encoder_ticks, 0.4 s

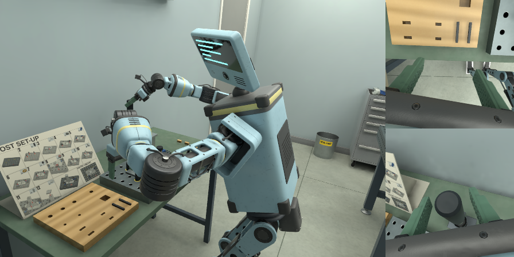R joints 110 21 -74 68 67 -58 22, 734 -75 296, 68 36 -64, 46 -89 -1, 61. L joints 137 85 -106 125 95 -91 27, 379 404 205, 13 -3 -99, -22 -98 0, 79. Torso joints 458. Base. Camera -217 1086 719, 40 -85 -35, -89 -45 6
3299,2289,1211,2827,2809,1392,2295,61,3610,3020,847,3468,3129,1011,2352,79,458,0,0,2048

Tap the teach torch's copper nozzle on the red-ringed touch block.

3275,2294,1207,2839,2790,1409,2304,61,3610,3020,847,3468,3129,1011,2352,79,458,0,0,2048
